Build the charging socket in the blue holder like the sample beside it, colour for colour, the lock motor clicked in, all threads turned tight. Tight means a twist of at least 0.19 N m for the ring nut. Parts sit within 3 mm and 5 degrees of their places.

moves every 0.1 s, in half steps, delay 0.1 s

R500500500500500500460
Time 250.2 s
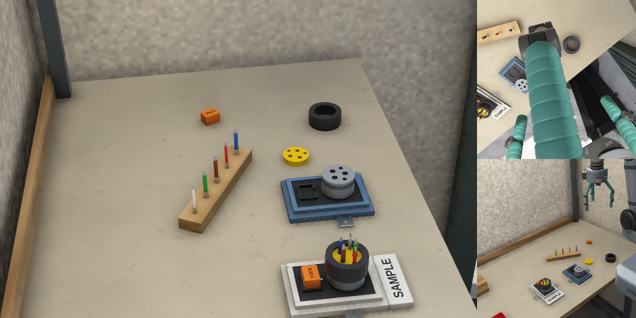C536 R515623546500600499489501599128e572542540

R497506496500496500460
R490516490500492500460
R480534477500484500460
R468554465500476500460
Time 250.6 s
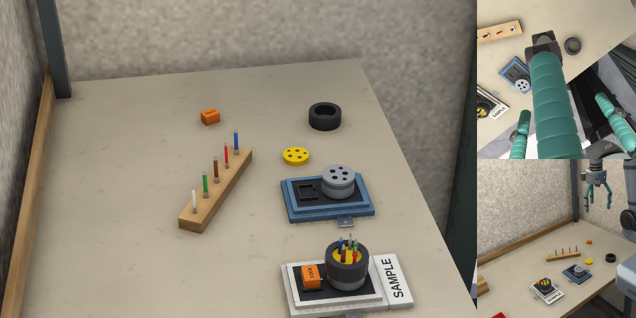C536 R513627544500600499483501599105e570542540

R458568458500472500460
R455576453500472500460
R455578453500470502460
R455578453500470502460
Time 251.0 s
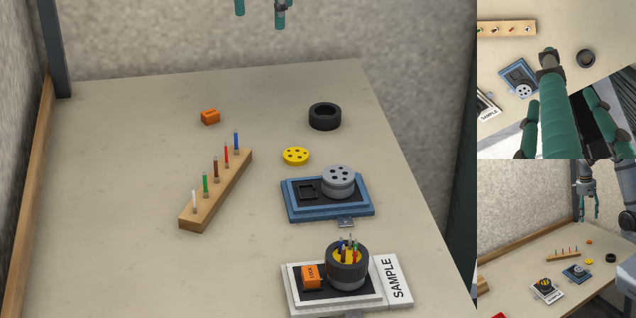C536 R503643535501600500462500593069e557546535

R455578453498470502460
R455580453498470502464
R456580455500470502500
R456580455500470502500
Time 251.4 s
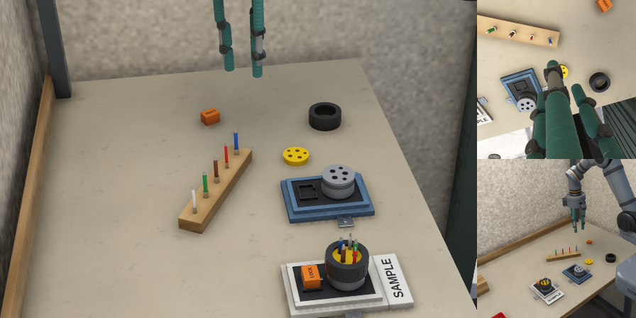C536 R494660525501600500443501582033e542554529

R458576458498470502500
R465570463498470502500
R476554476499476504500
R485536486499482504500
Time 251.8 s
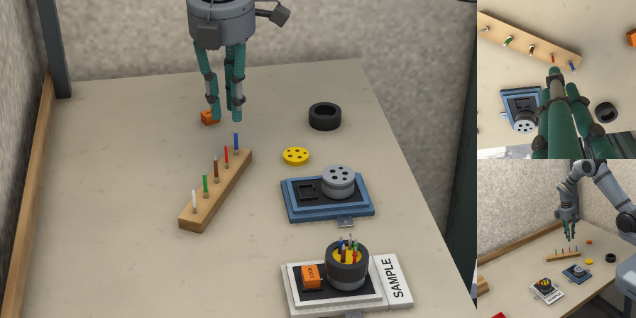C536 R487675517501600500427501569024e531564524

R493518493498490502500
R498506498500496500500
hold
hold
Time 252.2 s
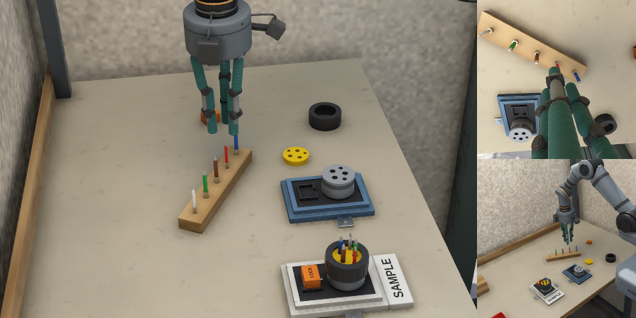C536 R486677517501600500424500565024e530566523

R501520506
R500542512
R500546510
R499538504498500502500
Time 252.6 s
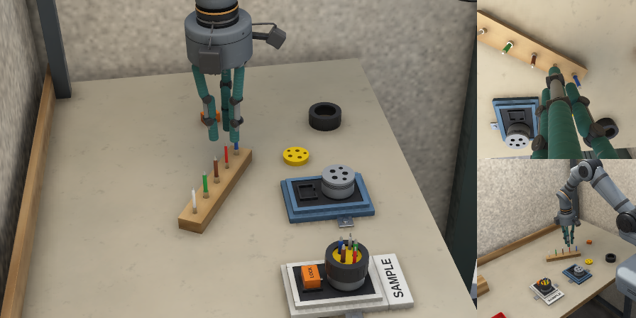C536 R486684518501600500424500565024e527569524

R500534500
R502532500500500502476
R500524498
R500516498500500500500
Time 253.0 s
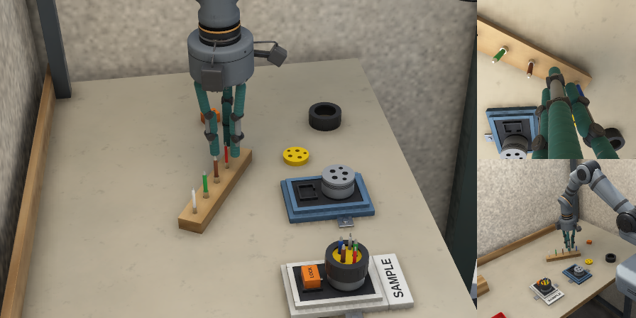C536 R486690518500600500424500565018e524573523

R500506500
hold
hold
R500498500
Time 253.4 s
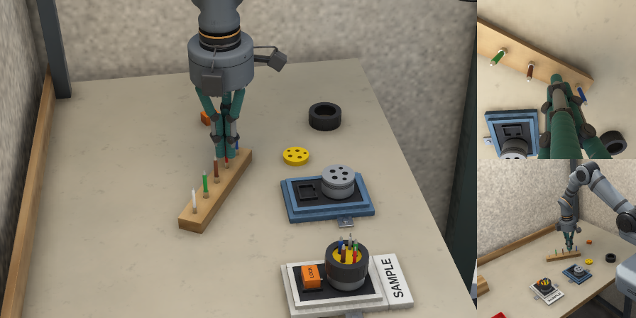C536 R486691518500600500424500565004e524573523

R500492500
R500484500
R500472500
R502462500
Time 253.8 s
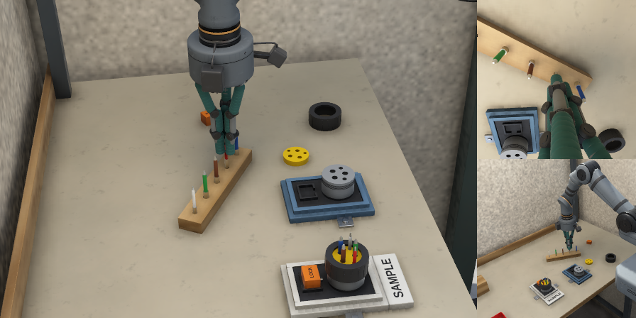C536 R486688518499600500424500565003e525571524

R515456493
R534454486
R557454476
R574458469
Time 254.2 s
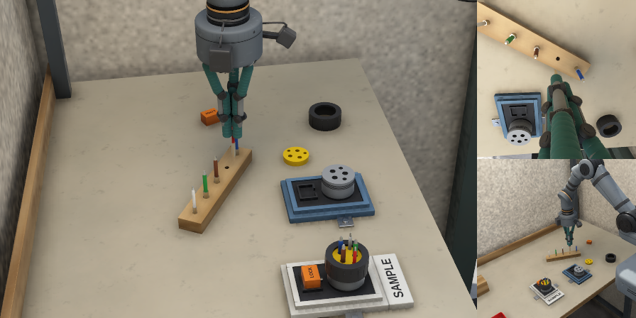C536 R493678515499600500424499565003e533562523

R583464463
R587470461
R589476462
R589480462
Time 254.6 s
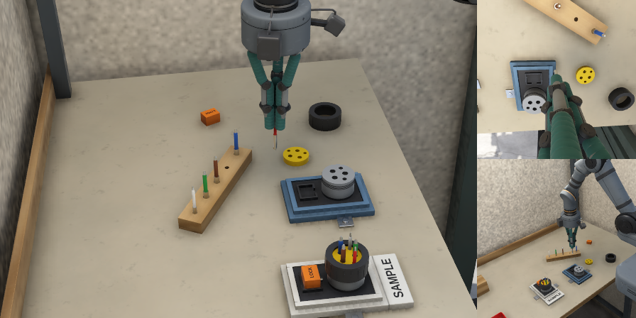C536 R511671507499600500424499565003e547552518

R589486462
R587492463
R574506469
R557518476
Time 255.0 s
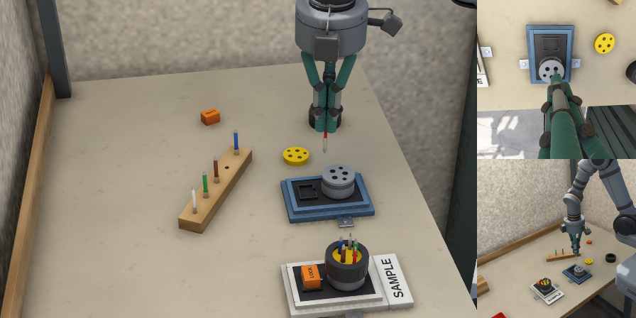C536 R529670500499600500424499565003e559547514

R530534487
R509540494
R502528500
hold
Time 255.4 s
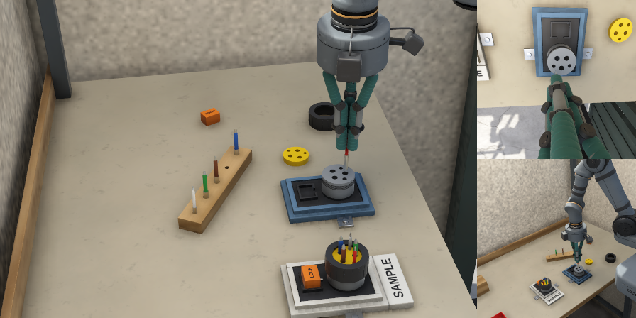C536 R533677498500600500424500565003e555550509

hold
hold
R498510498
R495520497
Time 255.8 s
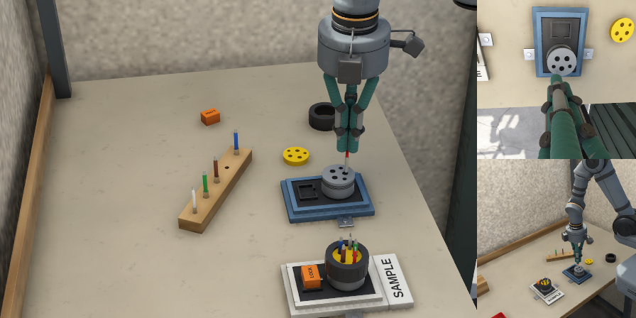C536 R533678498500600500424500565003e554550509

R497524496
R500526498
R502528500
R500530500
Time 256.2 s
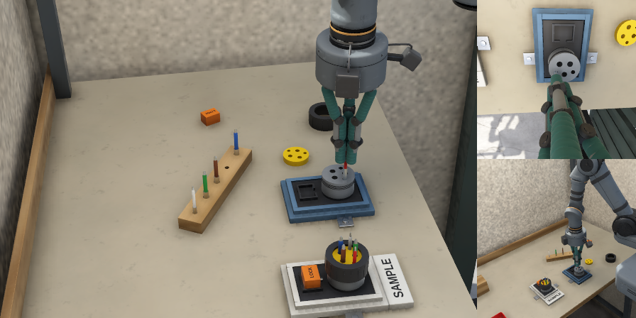C536 R533683498500600500424500565003e549554506

R500524500
R500518500
hold
R500502500
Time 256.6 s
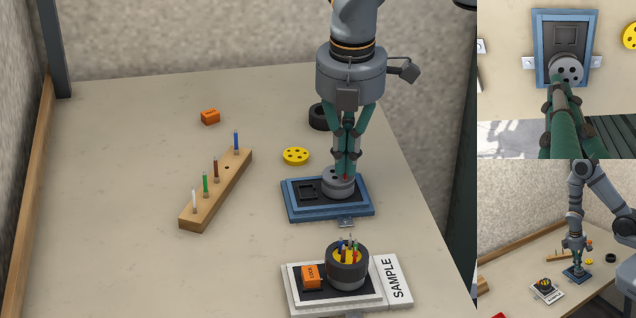C536 R533687498500600500424500565003e546556504

hold
hold
R500500500500500500510
R500500500500500500504
R500494500
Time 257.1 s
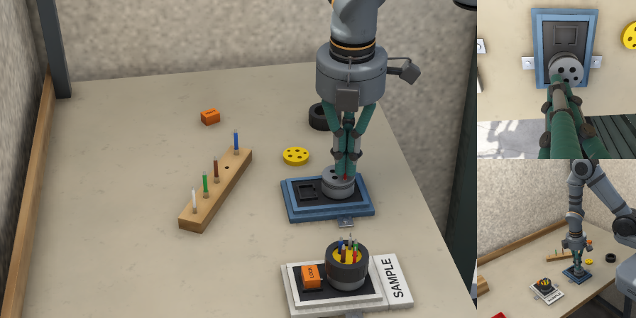C536 R533687498500600500424500565009e546556504

R500482500
R500470500
R500460502
R486458498500500500514
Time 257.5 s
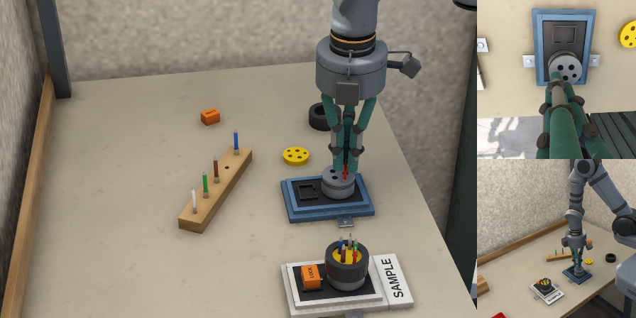C536 R533683498500600500424500565010e551552507

R462460494
R436470491
R413484489
R400494487
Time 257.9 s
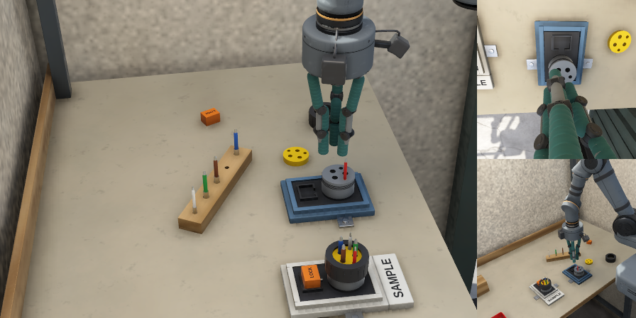C536 R523675496500600500424500565024e550552510

R398500485500498500500
R400502485
R400506485
R398510485
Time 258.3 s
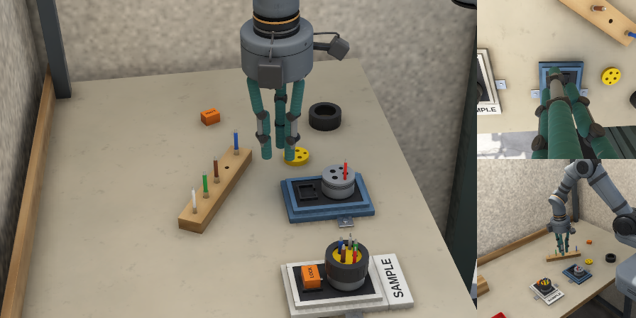C536 R502675493501600500424501564024e538561508

R398516485
R404520484
R414524486
R437526488
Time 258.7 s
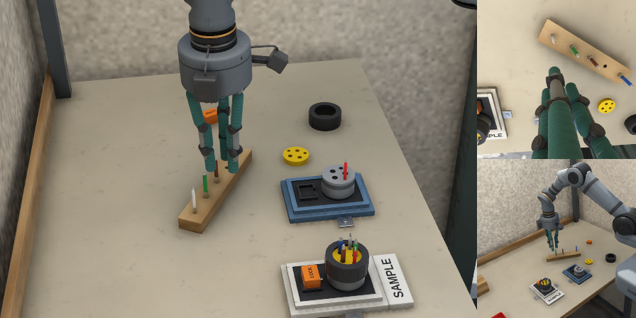C536 R481678490501600500424501565024e526576506

R462524492
R483516495
R494506499
hold
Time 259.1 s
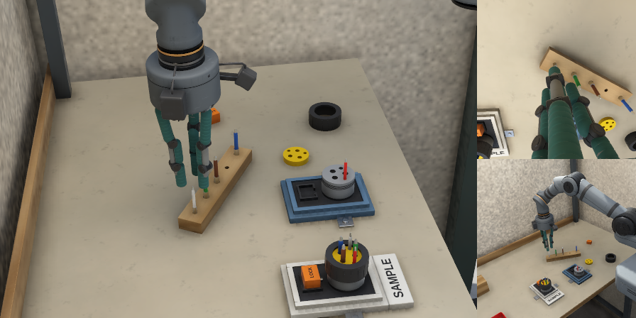C536 R474682489501600500424501564024e523581505

hold
R498514500
R496528501
R496534501
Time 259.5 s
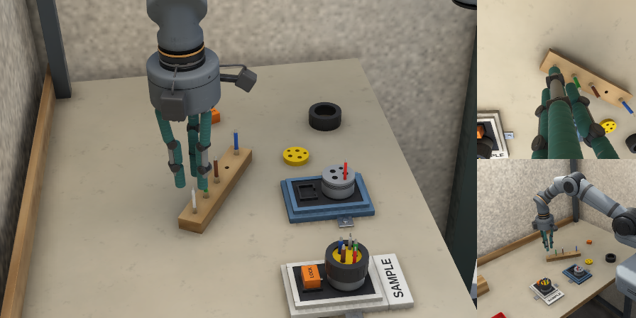C536 R474684489500600500424500564024e522583505

R498532498500500500476
R500524498
R500514500
R500506500
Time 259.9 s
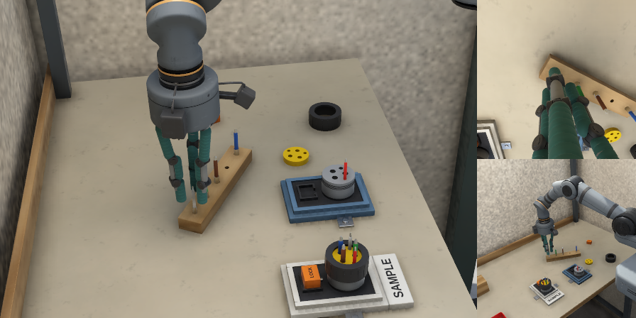C536 R473690489500600500424500564016e521586504

hold
hold
hold
R500492500
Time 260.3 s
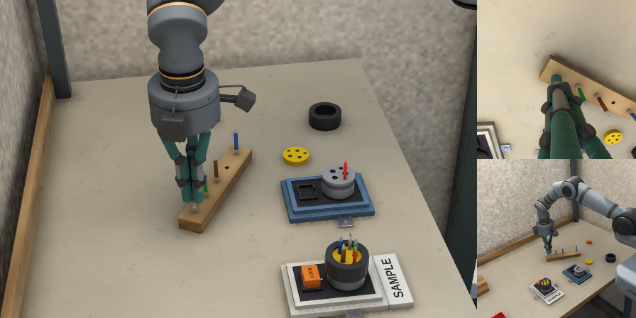C536 R473691489500600500424500564004e521586504

R500484500
R500472500
R504462501
R523452506
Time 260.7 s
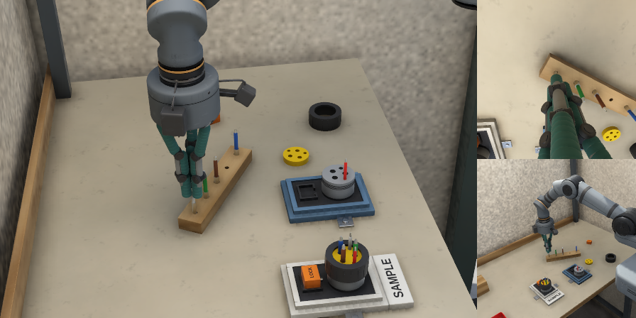C536 R473686489500600500424500564003e522583505

R547450512
R572450520
R592452525
R600458528
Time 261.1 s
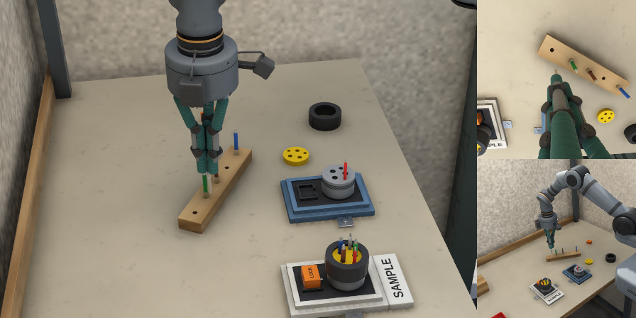C536 R485676492499600500424499564003e533566509

R604464529
R604468529
R604472529
R607478530
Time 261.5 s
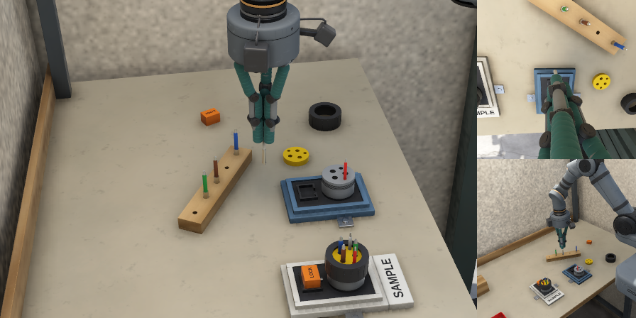C536 R507668498499600499424499565003e549552514

R606484528
R596498526
R579516521
R545536513
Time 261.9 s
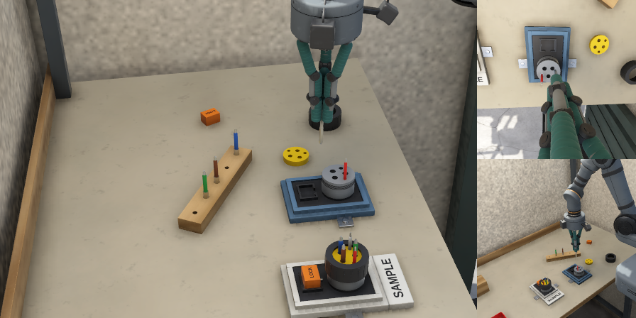C536 R529667504499600500424499565003e561545518

R515550504
R502548500
R498536498
R500518500
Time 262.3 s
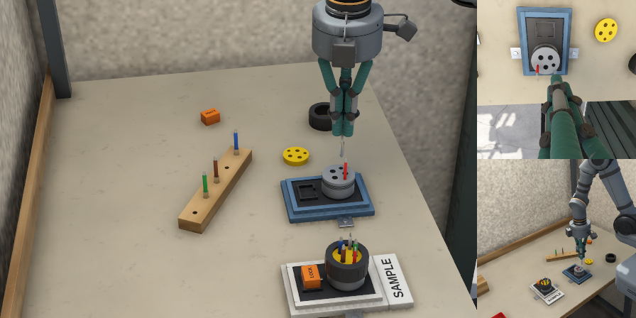C536 R532676505500600500424500565003e554549514

hold
hold
hold
R500504498
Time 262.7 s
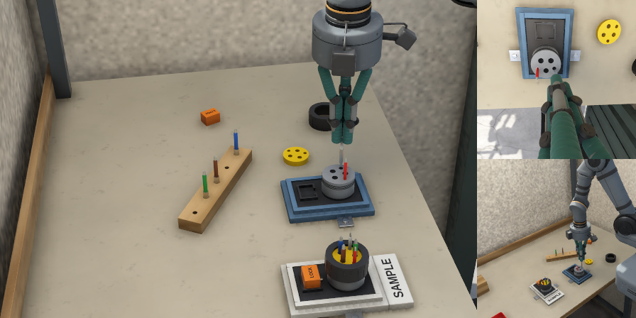C536 R532677505500600500424500565003e553550514

R500510498
R500518500
R500524500
R500530500
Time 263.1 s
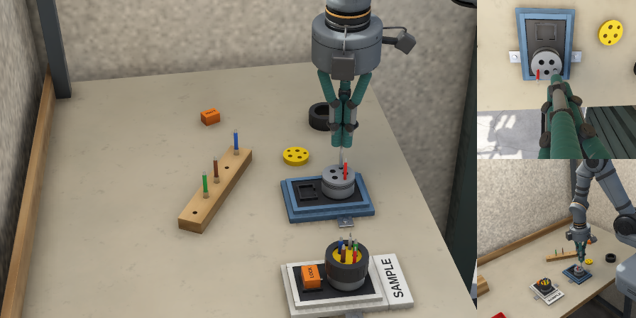C536 R532680505500600500424500565003e550552512

R500530500
R500524500
R502518500
hold
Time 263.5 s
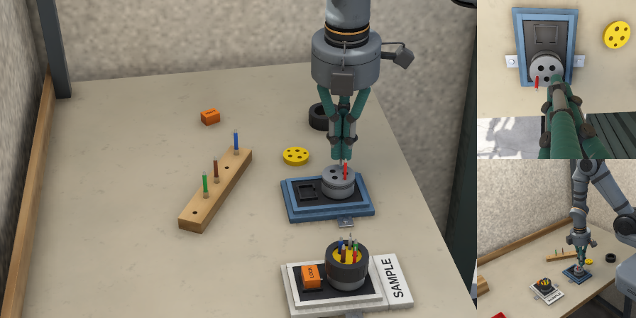C536 R532686505500600500424500565003e545556510

R500502500
hold
hold
R500500500500500500510
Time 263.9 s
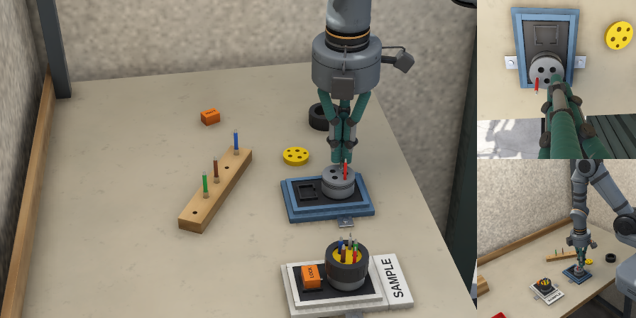C536 R532687505500600500424500565003e544556509

R500500500500500500504
R500494500
R500482500
R500468500
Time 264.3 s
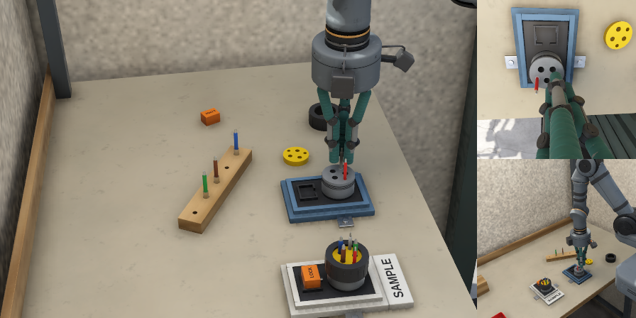C536 R532685505500600500424500565010e546554510

R500460500
R487458506500500500514
R465464518
R441476532
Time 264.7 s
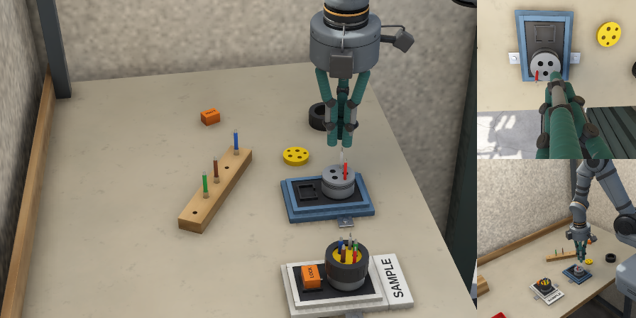C536 R529676507500600500424500565016e552550516

R422490544
R413500547
R411504548
R413508547
